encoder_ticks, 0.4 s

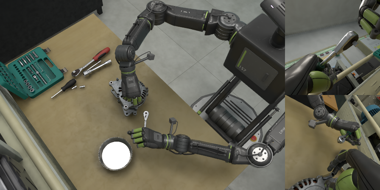R joints 88 59 -80 87 110 -68 -38, 525 -272 901, 1 -1 -100, 46 89 -1, 20, tips 15 29 124, 24 65 125, 6 64 125, -10 40 62, -22 40 55. L joints 70 8 -91 64 104 34 -36, 665 -146 913, 74 -58 -34, -21 28 -94, 0, tips 26 -67 106, 21 -44 62, 5 -40 64, -10 -36 59, -18 -33 50. Torso joints 299. Camera 855 181 1968, -30 -37 -88, -76 65 -1
3055,2722,1138,3033,3296,1270,1615,20,15,29,124,24,65,125,6,64,125,-10,40,62,-22,40,55,2850,2134,1009,2773,3235,2430,1641,0,26,-67,106,21,-44,62,5,-40,64,-10,-36,59,-18,-33,50,299

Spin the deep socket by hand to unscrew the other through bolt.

3101,2781,1074,3253,2935,1354,2320,20,15,29,124,24,64,125,6,64,125,-10,40,66,-22,40,58,2850,2134,1009,2773,3238,2428,1639,0,27,-84,91,20,-40,61,5,-40,63,-12,-38,57,-16,-36,49,299
